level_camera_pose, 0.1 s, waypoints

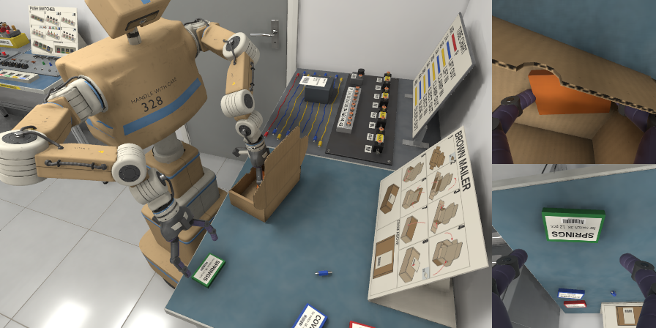R -176 716 425, 38 90 -23, 52 0 86, 101, tips 0 -59 146, 0 59 146. L 10 775 737, 18 98 -5, 22 0 97, 79, tips 0 47 146, 0 -49 146. Base. Camera 1643, -5 69 73, 100 8 0
R456679356538590477552500586101t500500500i500500500 L503694434518598495522500597079t500500500i500500500 B500500500

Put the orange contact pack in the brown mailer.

R456679356537590477552500585102 L503691434518598497522499597065t500484499i500525498
